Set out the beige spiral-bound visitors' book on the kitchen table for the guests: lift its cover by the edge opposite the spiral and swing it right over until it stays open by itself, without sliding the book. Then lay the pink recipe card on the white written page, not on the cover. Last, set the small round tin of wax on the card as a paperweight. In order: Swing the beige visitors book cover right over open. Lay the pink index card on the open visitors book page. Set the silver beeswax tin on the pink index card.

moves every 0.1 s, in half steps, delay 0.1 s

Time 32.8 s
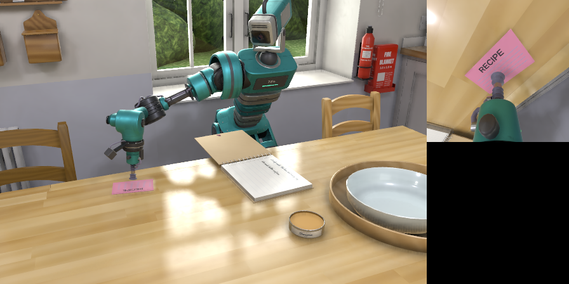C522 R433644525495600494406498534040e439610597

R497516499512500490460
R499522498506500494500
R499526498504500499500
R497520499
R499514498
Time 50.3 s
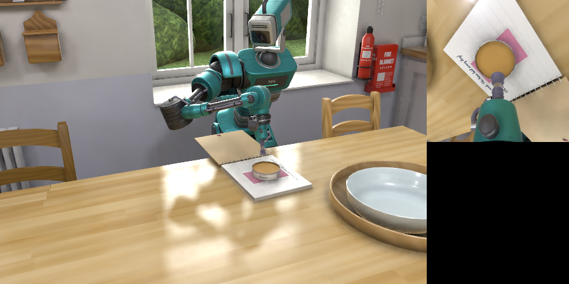C522 R536629538510595471401513506040e463602566

R490468503469500487500
R489468505467500489500
R489468505467500489500
R489470504467500489500
R486472502469500489500
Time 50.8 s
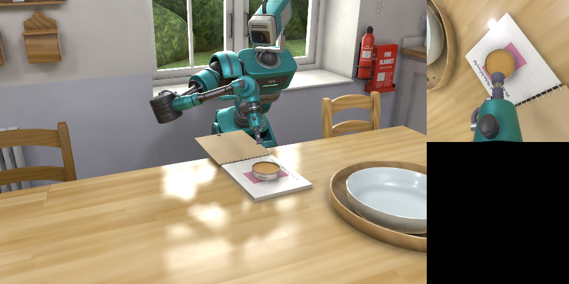C522 R532619539521578441403526499040e454599572

R485474505474498489500
R485478507479498492500
R487482504486500494500
R490484503492500496500
R494490502497500499500
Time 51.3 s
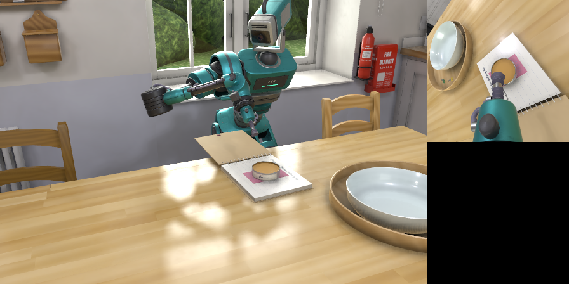C522 R529613540527565429405532494040e447596578

hold
hold
R500500500
hold
hold
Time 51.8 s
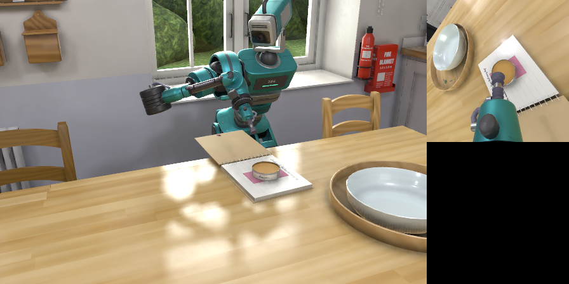C522 R528613540527564428406532494040e447595578

hold
hold
hold
hold
hold
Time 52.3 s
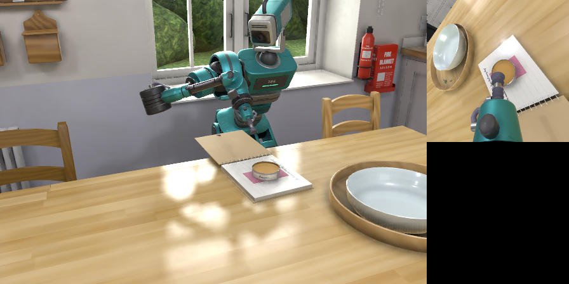C522 R528613540527564428405532494040e447595578

done
